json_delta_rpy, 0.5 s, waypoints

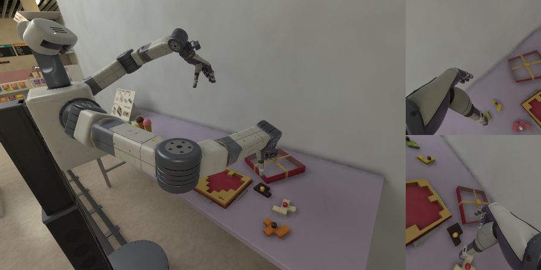R 580 -483 143, 0 0 -100, 87 50 0, 68, tips 15 -10 124, 15 102 125, 6 43 74, -10 40 66, -21 39 60. L 608 -121 444, 0 0 -100, -100 0 0, 96, tips 15 12 123, 21 -106 124, 4 -106 125, -13 -107 122, -28 -104 102. Base. Camera 16 -871 622, 53 73 -43, 77 -63 -11

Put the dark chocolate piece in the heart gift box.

{"right": {"position": {"x": -0.1, "y": -0.7, "z": -53.8}, "grip": 0.37, "thumb": {"thumb_x": 0.1, "thumb_y": 21.9, "thumb_z": 1.3}, "index": {"index_x": 0.0, "index_y": -26.3, "index_z": 1.1}, "middle": {"middle_x": -0.1, "middle_y": -0.2, "middle_z": -0.6}, "ring": {"ring_x": -0.1, "ring_y": -0.1, "ring_z": -0.6}, "little": {"little_x": 0.0, "little_y": -0.2, "little_z": 0.4}}, "left": {"position": {"x": -0.1, "y": 0.0, "z": 0.1}, "thumb": {"thumb_x": -0.1, "thumb_y": 0.0, "thumb_z": 0.0}}, "base": {"forward": -0.1, "left": 0.1, "turn_left": 0.0}}
